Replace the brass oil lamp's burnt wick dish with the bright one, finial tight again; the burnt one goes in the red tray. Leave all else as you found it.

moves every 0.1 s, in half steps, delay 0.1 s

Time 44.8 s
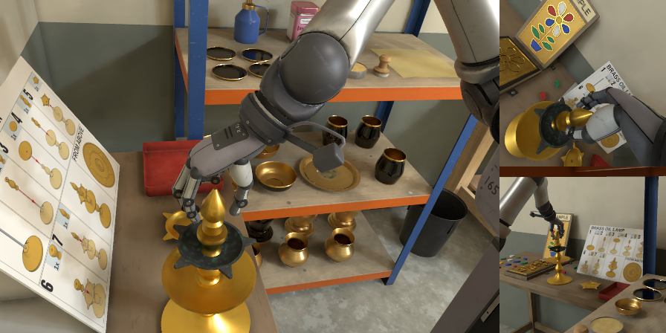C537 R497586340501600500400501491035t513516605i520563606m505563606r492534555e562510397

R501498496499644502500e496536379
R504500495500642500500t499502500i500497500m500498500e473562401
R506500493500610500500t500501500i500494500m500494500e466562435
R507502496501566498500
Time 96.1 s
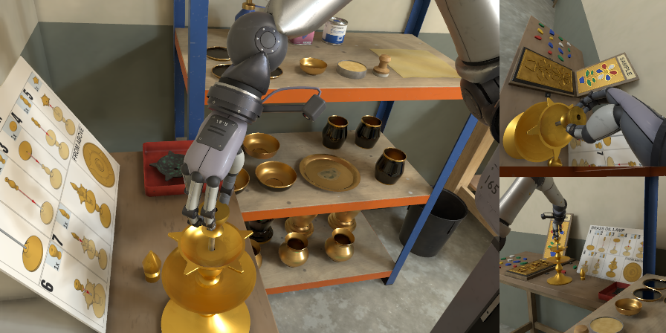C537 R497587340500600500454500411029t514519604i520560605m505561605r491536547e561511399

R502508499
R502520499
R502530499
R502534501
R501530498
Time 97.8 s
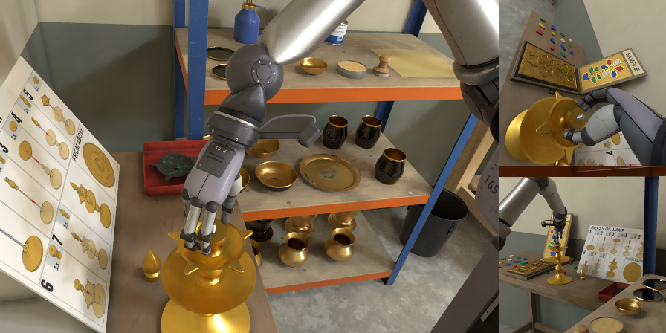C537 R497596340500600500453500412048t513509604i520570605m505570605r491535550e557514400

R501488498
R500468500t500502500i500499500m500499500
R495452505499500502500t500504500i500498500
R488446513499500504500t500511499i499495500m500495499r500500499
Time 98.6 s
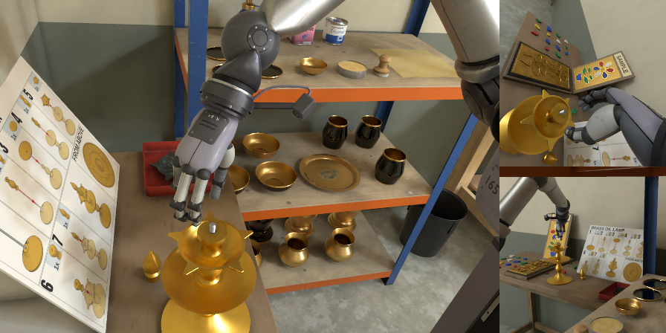C537 R492587345495600499454497411039t513516604i520567605m505567605r492534554e559513403

R418536581495490528500
R434564567494490529500
R457594544496490530500
R479616523496492528500
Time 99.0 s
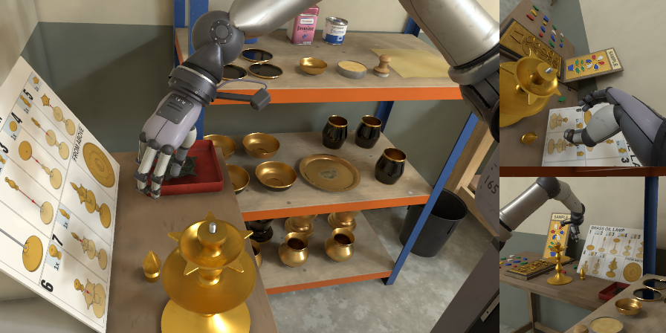C537 R477591358481598495460488409045t512510604i520569605m505568605r491533555e553523414

R495628509495492526500
R504630501495492526500
R506614500496494522500
R507588498498496516500
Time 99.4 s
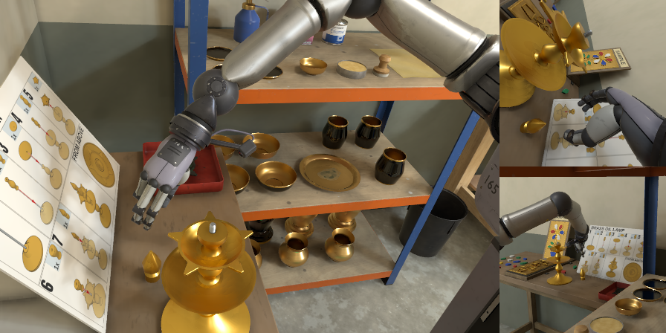C537 R474612361467594491467480408046t512510604i520569605m505568605r491533555e548539424

R505554497499498510500
R503526497498498506500
hold
hold
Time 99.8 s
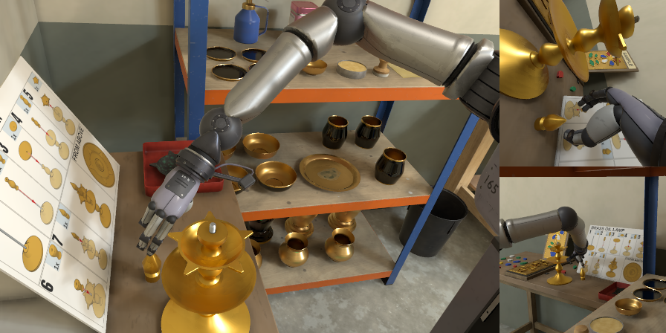C537 R474624361460591490471477407046t512510604i520569605m505568605r491533555e546551428

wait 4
R503498497
hold
hold
hold
R499500498504500495500
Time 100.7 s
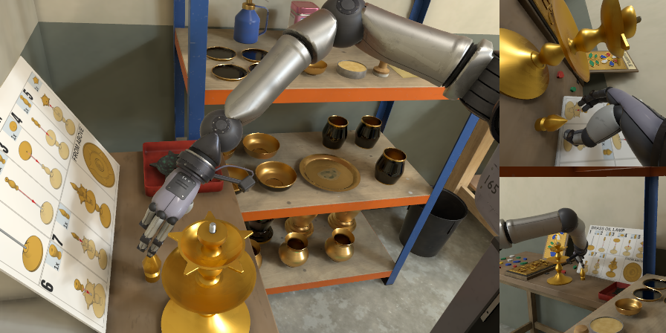C537 R475624361460591489471476407046t512510604i520569605m505568605r491533555e546551428

R497502497506500487500
R491502494506500477500
R489504495509500467500
R485506494510500463500
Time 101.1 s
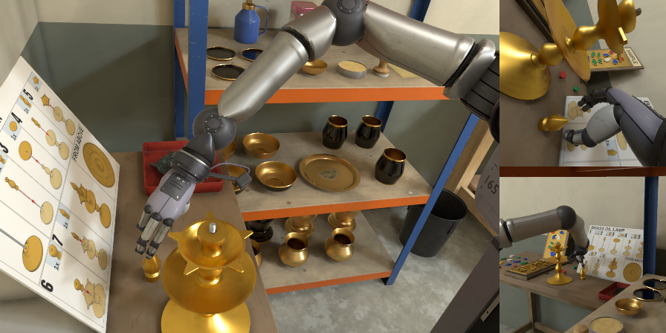C537 R474625360468594491469481407046t512510604i520569605m505568605r491533555e545549425

R485510494512500462500
R489516495510500470500
R495522495507500475500
R499536498505500481500
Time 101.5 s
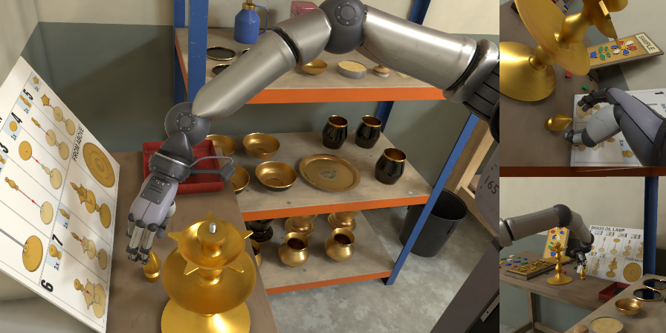C537 R472627360488599497467493406046t512510604i520569605m505568605r491533555e541549413

R501548498504500485500t500505500i500496500m500496500
R501554498504500486500t500513500i500488500m500489500
R499550498503500488500i500488500m500488500
R501534498t501502500i500497500m500497500
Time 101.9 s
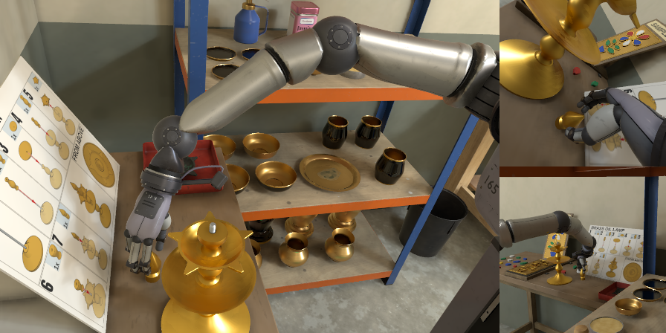C537 R472635360498600499467499406032t512517604i520562605m505562605r491533555e539556407

Rt501504499i500499499m500499499r500501499
Rt501507498r500501498
Rt501510498i500496499m500496499
Rr500500498
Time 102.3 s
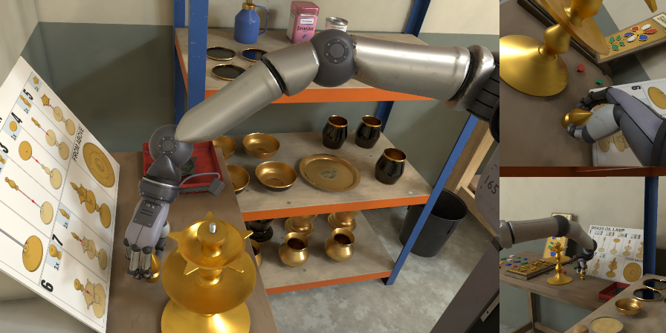C537 R472639360500600500467500406027t513520604i520560605m505560604r491534554e538560405

Rt500509499i499495500m500495499r500500498
Rt500511498i499495499m500494498r500500498
Rt501513497i499494499m500493498r500500498
Rt501514496i499493498m500492498r500500498
Rt501516496r500501498
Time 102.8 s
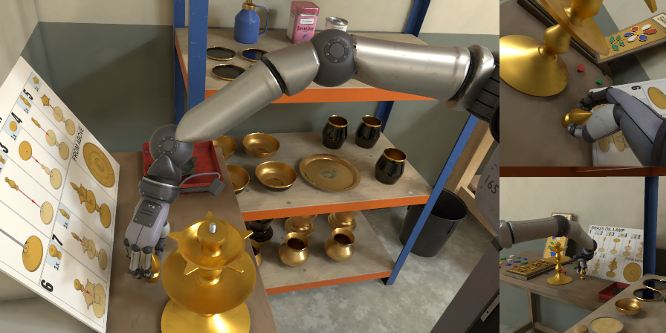C537 R472639360500600500467500406026t513520604i520558605m505559605r491534551e538560405

Ri499492499m500492498r500501498
Rt501518495i499492498m500491497
hold
Rt501520495i499491498m500490497r500501498
R500500500
hold
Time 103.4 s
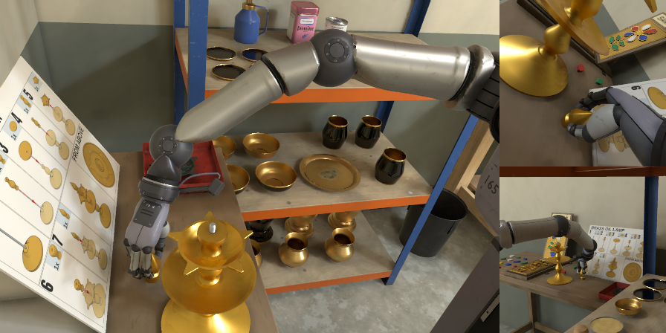C537 R472639360500600500467500406025t513521604i520558605m505559605r491535548e538560405

hold
hold
R501482498
R501462498502498501500
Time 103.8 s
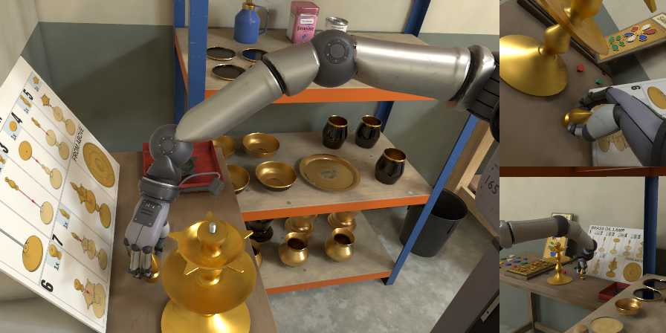C537 R472639360500600500467500406025t513521604i520558605m505559605r491536547e538560405

R501432498502492501500
R505412497500484500500
R507390498500476500500
R507378496500470500500
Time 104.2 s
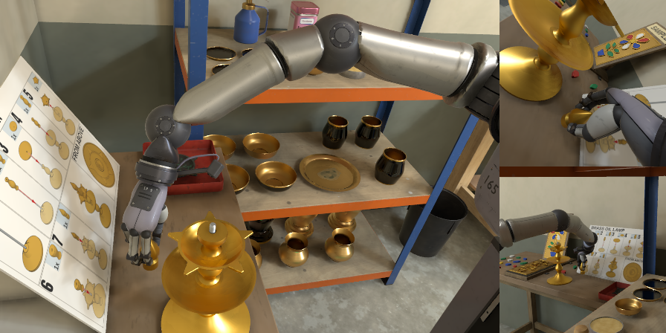C537 R472628360500600500472500404025t512521605i520558605m505559605r491536547e539554406

R505368495500466500500
R506366493500464500500
R508366494501464498500
R510368494501464498500t502519493i498490497
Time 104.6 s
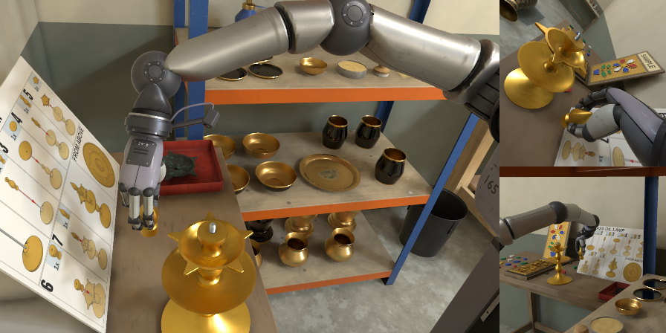C537 R472606359499600500491500400025t512521605i520558605m505559605r491536547e540546405

R516376488500462500500
R524388480500460500500
R537412471500458500500
R550436462501456498500
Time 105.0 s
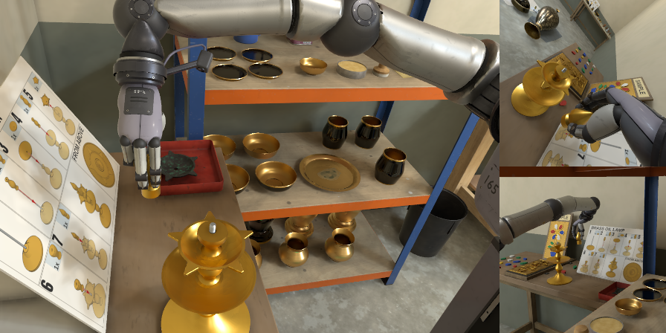C537 R475586357500600500514500401025t512521604i520558605m505559605r491536547e541544398

R560460454501454498500
R566478448500454500500
R571490445500456500500
R572496443500456500500
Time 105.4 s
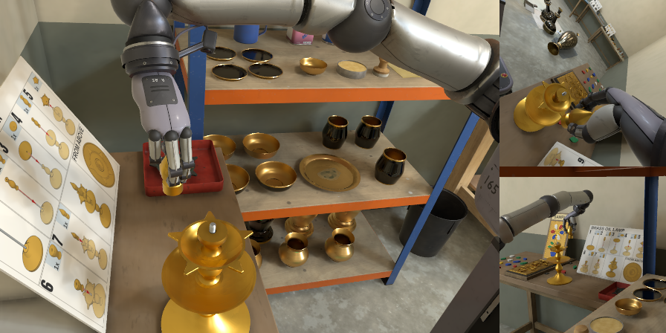C537 R484580350500600500539500408025t512521604i520558605m505559605r491536547e542541393

R566500450500460500500
R555504457500466500500
R539512469500478500500
R524516482501486498500
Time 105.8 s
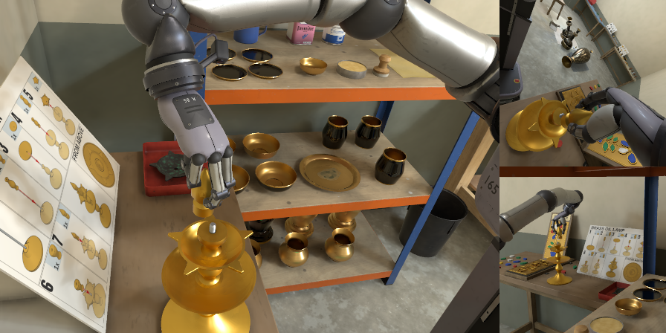C537 R494580342499600500559501419025t512521604i520558605m505559605r491536547e544535392

R513514491
hold
hold
hold
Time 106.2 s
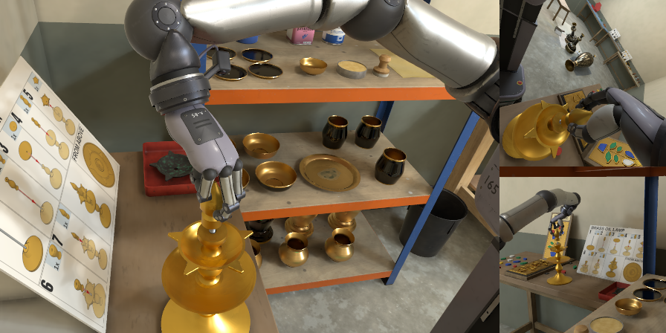C537 R496583340500600500562500422025t512521604i520558605m505559605r491536547e544536391

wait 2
R504498501
R504500501
R504504501
R502508501
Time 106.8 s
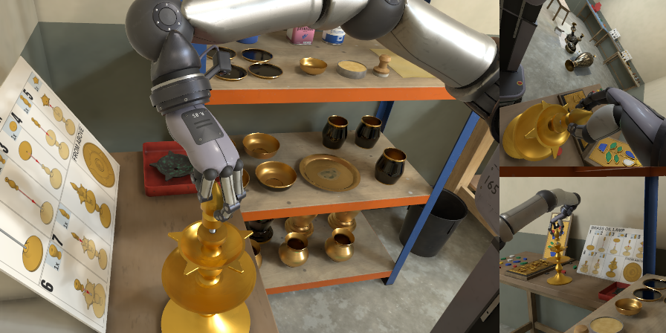C537 R497583340500600500562500422025t512521604i520558605m505559605r491536547e544535392

R502512499
R502512499t503519494
R502512499
R502508501
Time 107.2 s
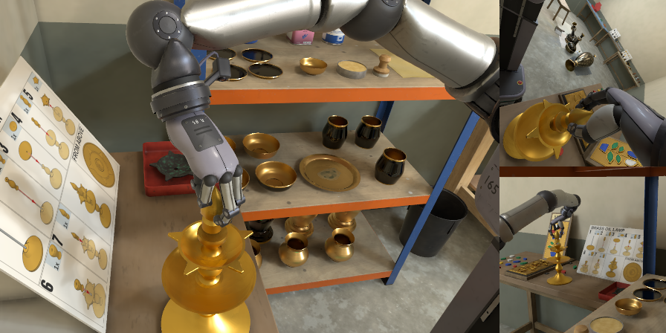C537 R497585340500600500562500422025t513521604i520558605m505559605r491536547e544536392

hold
R502502499
hold
hold
R502498499
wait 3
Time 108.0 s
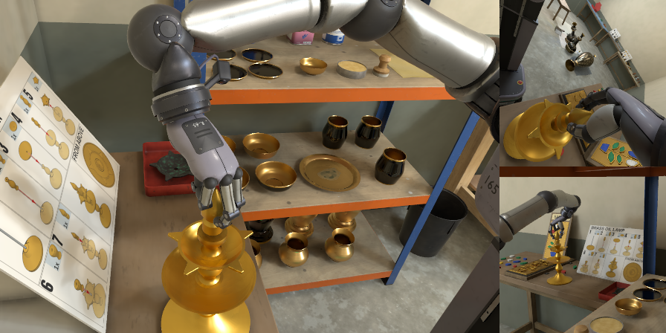C537 R497586340500600500562500422025t513521604i520558605m505559605r491536547e543536392

Rt501520494
hold
Rt500518495i499492498
Rt500517496m499491497e494512513
Rt500516496i499493498m499492497e490524522
Re487532525
Rt501516496e488534522
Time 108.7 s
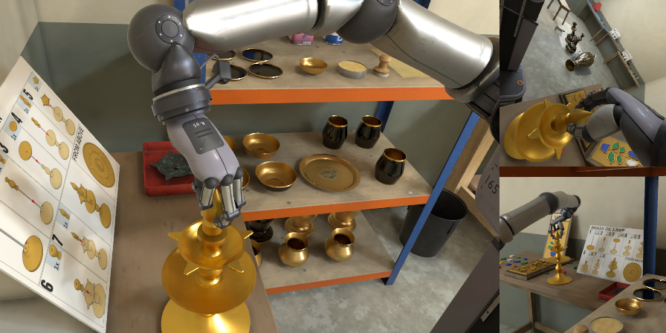C537 R497586340500600500562500422025t513520604i520558605m504558605r491536547e543538394

Rm501493498e488536520
Rt501515496e489538516
R501500498500502500500e492538514
R501500498499532502500e497520549
